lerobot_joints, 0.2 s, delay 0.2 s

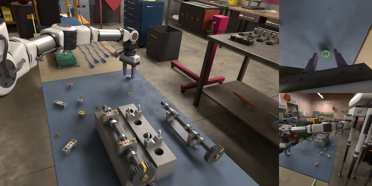R joints -50 87 98 44 86 82 -7, 845 326 29, -1 0 -100, -22 98 0, 50. Torso joints 629. Base. Camera 272 -499 530, 53 67 -52, 80 -59 6
{"j1.pos": -50.5, "j2.pos": 86.6, "j3.pos": 98.1, "j4.pos": 44.4, "j5.pos": 86.4, "j6.pos": 82.2, "j7.pos": -6.5, "grip.pos": 46, "t1.pos": 628.6, "forward.pos": 0.0, "left.pos": 0.0, "turn_left.pos": 0.0}

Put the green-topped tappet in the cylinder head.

{"j1.pos": -50.5, "j2.pos": 86.6, "j3.pos": 98.1, "j4.pos": 44.4, "j5.pos": 86.4, "j6.pos": 82.2, "j7.pos": -6.5, "grip.pos": 0, "t1.pos": 628.6, "forward.pos": 0.0, "left.pos": 0.0, "turn_left.pos": 0.0}
